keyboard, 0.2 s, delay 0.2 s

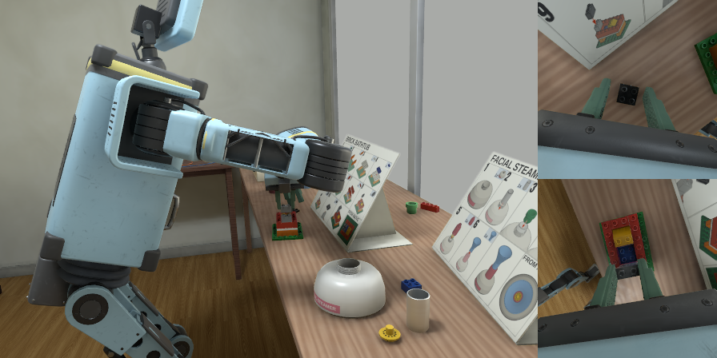R 27 372 1182, 1 93 38, 100 0 -2, 30. L 69 437 1421, 28 93 -25, -66 0 -75, 47. Base. Camera 478, -2 24 97, 100 7 0

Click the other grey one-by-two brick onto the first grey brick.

R> f4 k1 x30
